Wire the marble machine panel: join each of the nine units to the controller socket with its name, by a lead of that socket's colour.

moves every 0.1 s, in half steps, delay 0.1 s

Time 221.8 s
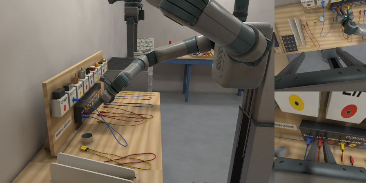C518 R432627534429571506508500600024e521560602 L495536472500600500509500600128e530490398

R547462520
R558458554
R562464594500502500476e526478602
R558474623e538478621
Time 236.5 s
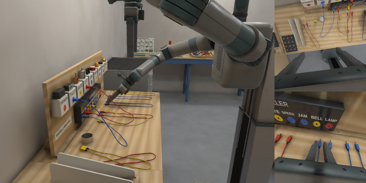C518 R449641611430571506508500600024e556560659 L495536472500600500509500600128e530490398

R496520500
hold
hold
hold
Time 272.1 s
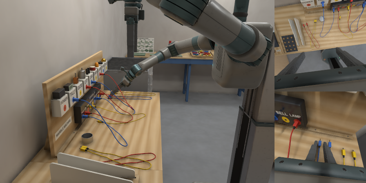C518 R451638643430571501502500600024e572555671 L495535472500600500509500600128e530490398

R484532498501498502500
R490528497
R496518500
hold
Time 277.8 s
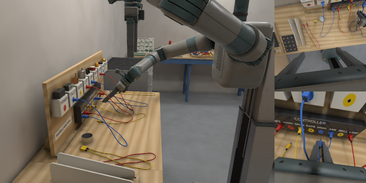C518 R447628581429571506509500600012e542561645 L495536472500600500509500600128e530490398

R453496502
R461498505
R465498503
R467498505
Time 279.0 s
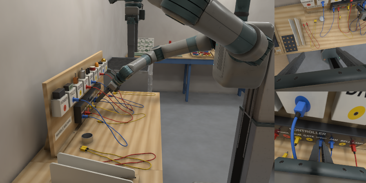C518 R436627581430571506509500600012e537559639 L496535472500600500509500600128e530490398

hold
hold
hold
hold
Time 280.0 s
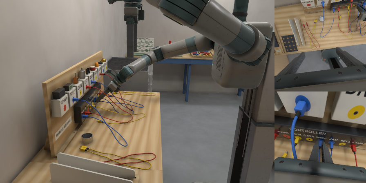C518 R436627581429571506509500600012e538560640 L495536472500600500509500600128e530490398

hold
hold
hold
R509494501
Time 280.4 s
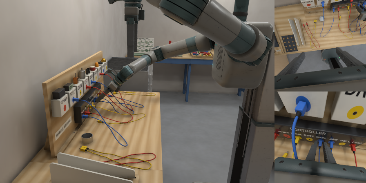C518 R437627581429571506508500600024e538559640 L495535472500600500509500600128e530490398

R525478498
R544454497500502500500
R564426493
R577406493500504500476e511458532
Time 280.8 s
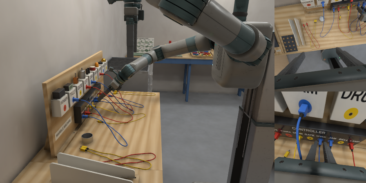C518 R440623581429571506509500600024e539559642 L495536472500600500509500600128e530490398

R583392492500506500500
R584386490500508500500
R583384486502508499500
R578390469502508499500e485452500
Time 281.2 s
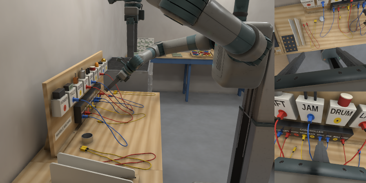C518 R453607580430570508512501599000e541552648 L495536472500600500509500600128e530490398

R566402443502508499500e461456466
R548422411500508500500e441472433
R526450384500508500500e423488400
R507476368500508500500e418502376
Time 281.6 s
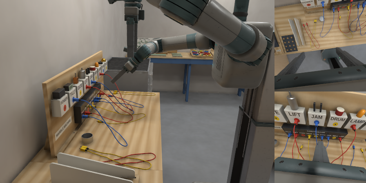C518 R463592571430570511516500599000e537545645 L495535472500600500509500600128e530490398

R494498362500508500500e420514362
R488518369500508500500e432520364
R484548386500510500500
R480580413500510500500
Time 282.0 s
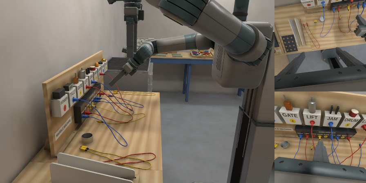C518 R462592549431571515521500598000e525546625 L495536472500600500509500600128e530490398

R476608445500508500500
R475626476500508500500e504572451
R474634493500506500500e513572469
R474636504498506501524e516570474
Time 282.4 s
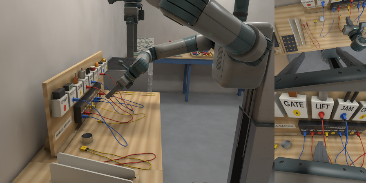C518 R457609540432571519526499597000e522556611 L495536472500600500509500600128e530490398

R472632505498504501500e518568475
R472620505e516560476
R476596505
R483568505
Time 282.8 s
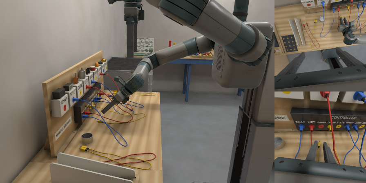C518 R453630540433571520528500596024e524566607 L495536472500600500509500600128e530490398

R491536504
R497516503
hold
hold
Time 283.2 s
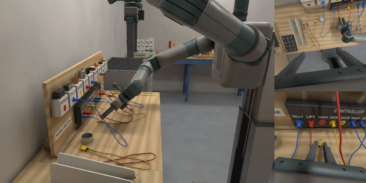C518 R451637540432571520528500596024e525570605 L495536472500600500509500600128e530490398

hold
R491514506500502500500
R483532507
R480544508
R483544507
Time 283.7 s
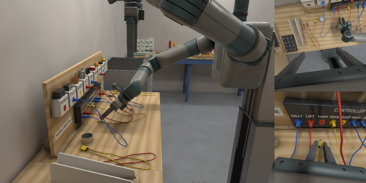C518 R449639541433571520529500596024e526571604 L495536472500600500509500600128e530490398

R491530506
hold
R501504502
Re497496497
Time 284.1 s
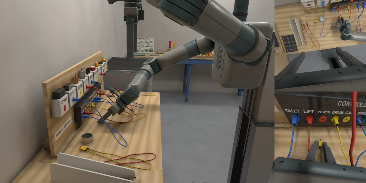C518 R447644542433571521529500596024e527574603 L495536472500600500509500600128e530490398

hold
R501500502500500500476
hold
hold
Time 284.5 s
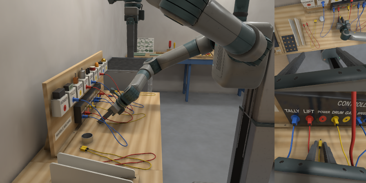C518 R447644542432571520529500596016e526574603 L495536472500600500509500600128e530490398

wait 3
R512480502
R523456499
R533418497500498500500e491464525
R540390499500496500500e487450531
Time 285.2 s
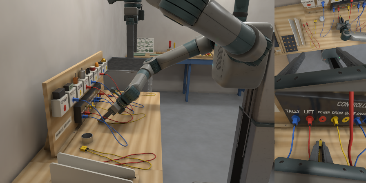C518 R448643541432571520529500596012e526573604 L495536472500600500509500600128e530490398

R540370499500494500500e484438535
R538362498500494500500e482432531
R534358499500494500500e482428529
R532358500500492500500e483426526
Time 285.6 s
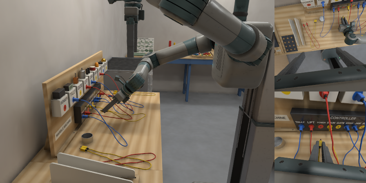C518 R454624541432571518526500597012e524564609 L495536472500600500509500600128e530490398

R533358508500492500500e487424531
R534362521502492499500e493424542
R532380552502492499500e509434565
R530406585502490499500e529442598
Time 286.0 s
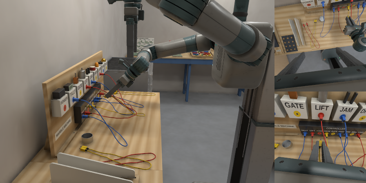C518 R459602541431571515522500598012e522553614 L495536472500600500509500600128e530490398

R526442617500490500500e551460622
R522468634e567474635
R518488641500492500500e581482636
R515494643500492500500e590482632
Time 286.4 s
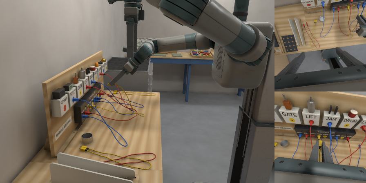C518 R463591557430571512517500599012e528545632 L495536472500600500509500600128e530490398

R510498643500492500500e598484624
R502500639500492500500e599486611
R476504626500494500500e582488586
R450508606500494500500e561490560
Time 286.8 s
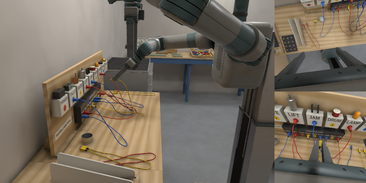C518 R464590579430571509512500599012e543542652 L495535472500600500509500600128e530490398

R436508576
R438508544
R459504521501498502500
hold
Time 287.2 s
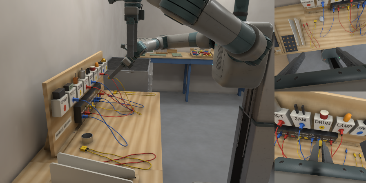C518 R456592594430571507510500600012e550541659 L495535472500600500509500600128e530490398

hold
hold
hold
hold
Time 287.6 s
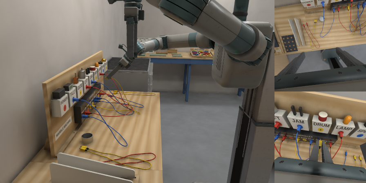C518 R453592595429571507509500600012e550541659 L495536472500600500509500600128e530490398

hold
hold
R501498497
hold
hold
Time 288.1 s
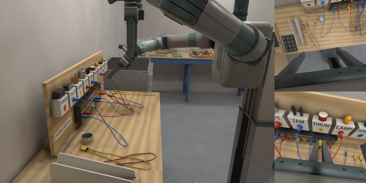C518 R453592594429571507509500600012e550541659 L495536472500600500509500600128e530490398

hold
R482500499
R462500496
R441500498
R433498499
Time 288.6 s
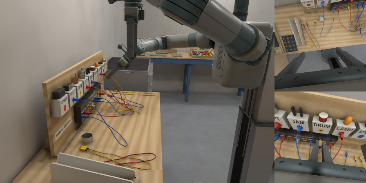C518 R451592594430571506509500600012e549541658 L495535472500600500509500600128e530490398

R438498501e469496471
R448498504
R458498504
R465498503
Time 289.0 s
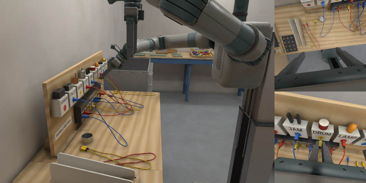C518 R440593594430571507509500600012e544541654 L495536472500600500509500600128e530490398

R469498504
R475500503
hold
hold
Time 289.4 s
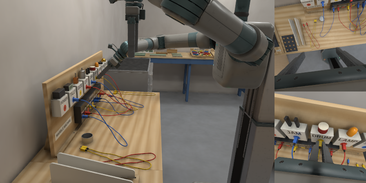C518 R437592595431572507509500600012e542540652 L496535472500600500509500600128e530490398

hold
R496500501
R506498500
R508498499
hold
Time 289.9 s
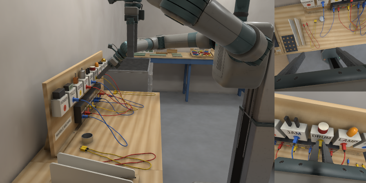C518 R437592595430571506509500600012e542541652 L495536472500600500508500600128e530490398

R507496497
hold
hold
hold
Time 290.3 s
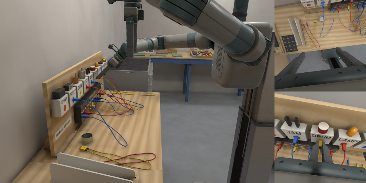C518 R437592595430571507509500600012e543541653 L495536472500600500509500600128e530490398

R504496499
hold
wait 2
R504496500500500500512
hold
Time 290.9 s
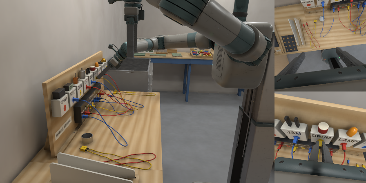C518 R437592595430571507509500600012e543541653 L495536472500600500509500600128e530490398

hold
hold
R510494498
R527480498
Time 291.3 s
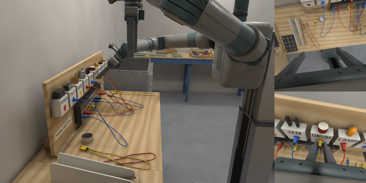C518 R438592595430571507509500600024e543541653 L495535472500600500509500600128e530490398

R556466499500502500500
R589462507500504500500
R613468519500506500500e553486552
R626482535500508500500e568490561
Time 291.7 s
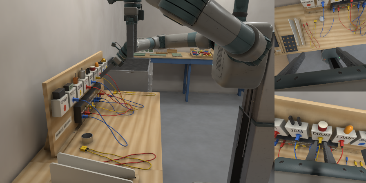C518 R444589595430571507510500600024e546540656 L495536472500600500509500600128e530490398

R623492558500508500500e579494563
R602502588500510500500e592494567
R576506614499510498500e600494565
R548510634499510498500e603490562
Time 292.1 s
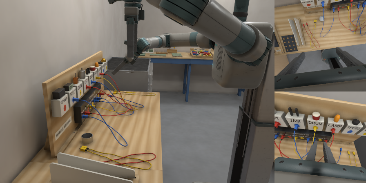C518 R463586602429570510514500599024e558538666 L495535472500600500509500600128e530490398

R531510641499510498500e600490555
R520510645500510500500e597488549
R515512645500510500500e590486541
R511520644500510500500
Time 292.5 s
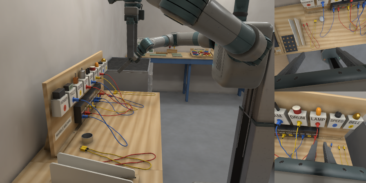C518 R469588624431571514519500598024e575536676 L495535472500600500509500600128e530490398

R504536634500512500500
R489562612500512500500
R474590584503512501500
R461612552503510501500
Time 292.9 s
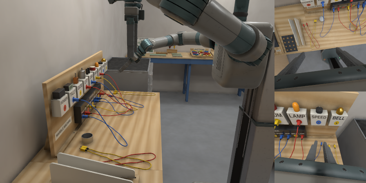C518 R470593646432571517525501597024e586536680 L495535472500600500509500600128e530490398

R452624526502510499500
R448628510500510500500e434560464
R448628504500510500500e430560459
R451628502501508502500e433562456
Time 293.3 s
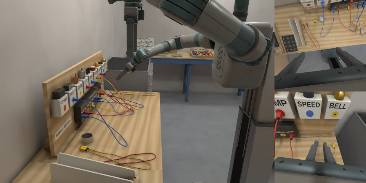C518 R462612653433571521530500595024e581544677 L495536472500600500509500600128e530490398

R457618500501506502500
R465596499
R476568499
R488538498
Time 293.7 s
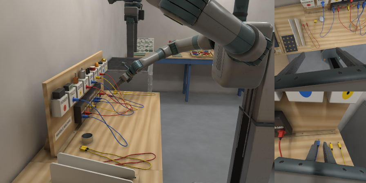C518 R455632654434571524534500594024e572553671 L495536472500600500509500600128e530490398

R497514497
hold
hold
hold
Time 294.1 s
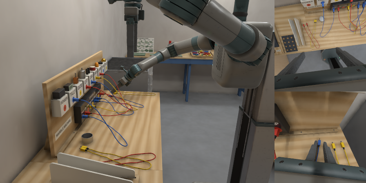C518 R453637654434571524534500594024e570556669 L495536472500600500509500600128e530490398

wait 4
R500496500
hold
hold
R501496497
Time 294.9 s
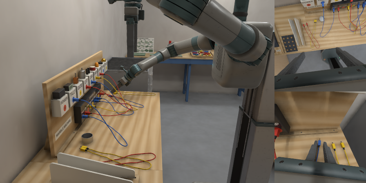C518 R453637654433571524534500594024e570556669 L495536472500600500509500600128e530490398

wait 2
R496506500
R488518503500498500500
R482528503
R483534505500496500500
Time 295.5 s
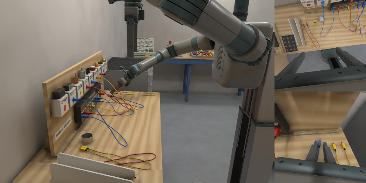C518 R451638654433571524534500594024e569556669 L495535472500600500509500600128e530490398

R486532503
R490530502
R496520500
R498510501
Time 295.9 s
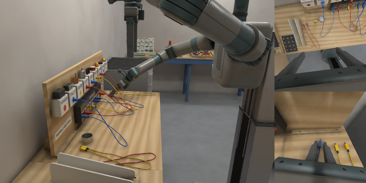C518 R449644654433571523532500595024e567559666 L495536472500600500509500600128e530490398

hold
hold
hold
R502500499500500500476
hold
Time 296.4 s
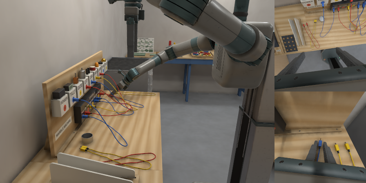C518 R449644655433571523533500595024e566560666 L495535472500600500509500600128e530490398

hold
R501500497
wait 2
R512478497
R524452495
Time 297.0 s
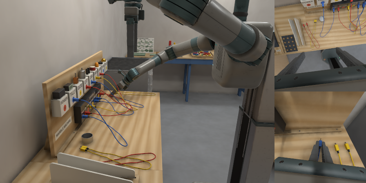C518 R449644655433571523533500595012e566560666 L495536472500600500509500600128e530490398

R533412491500496500500e529450534
R539382484500490500500e539432543
R540364475500484500500e541422544
R538356472500480500500
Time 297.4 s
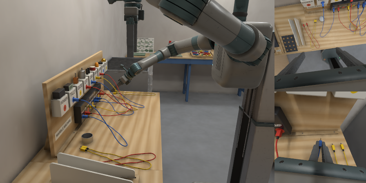C518 R453632653432570521530500595012e571554670 L495536472500600500509500600128e530490398

R535354469500478500500
R532354468500478500500
R530356468499478498500
R524364469500478500500
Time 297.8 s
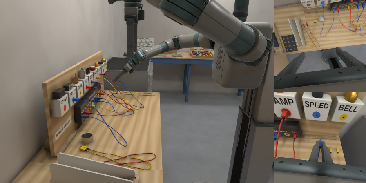C518 R459609649430570514519500598012e579543677 L495536472500600500509500600128e530490398

R504394477500482500500
R483430485500488500500e488472498
R477464492
R483486496
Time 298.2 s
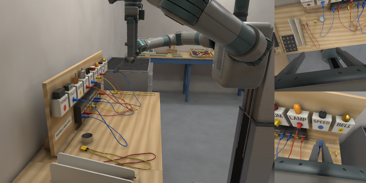C518 R459593645430571507510500600012e582535679 L495535472500600500509500600128e530490398

hold
hold
hold
hold
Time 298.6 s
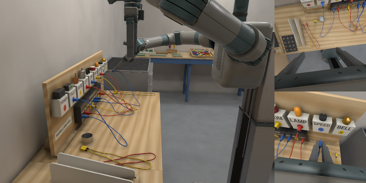C518 R457592645430571507509500600012e581534679 L495536472500600500509500600128e530490398

hold
R484498498
R466498496
R451496496
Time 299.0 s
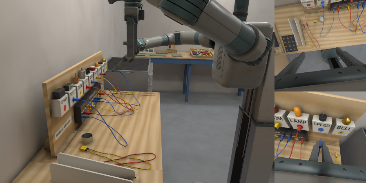C518 R456592645430571507509500600012e580534678 L495535472500600500509500600128e530490398

R445496496
R447496498
R452496500
R460496501
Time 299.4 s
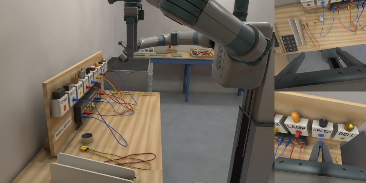C518 R448592645430571507509500600012e574535675 L495536472500600500509500600128e530490398

R464498502
R467498503
R468500502
R473500502e475498486
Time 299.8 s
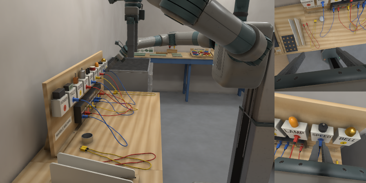C518 R443592645430571507509500600012e569536673 L496535472500600500509500600128e530490398

R477500503
hold
hold
hold
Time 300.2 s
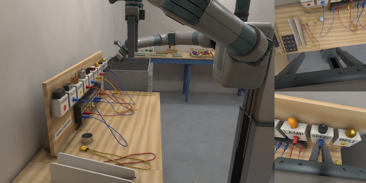C518 R442592645431572506509500600012e567535672 L496535472500600500509500600128e530490398

R496498500
R506496500
R508496499
hold
hold
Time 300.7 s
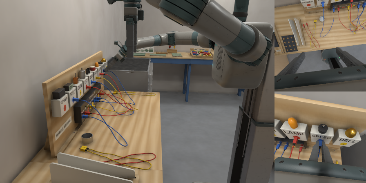C518 R442592645430571507509500600012e568535672 L495536472501600500508500600128e530490398

hold
hold
hold
R506496498500500500512
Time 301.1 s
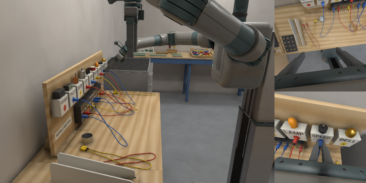C518 R442592645430571507509500600012e568535673 L495536472500600500508500600128e530490398

hold
R506496498
hold
R510490498
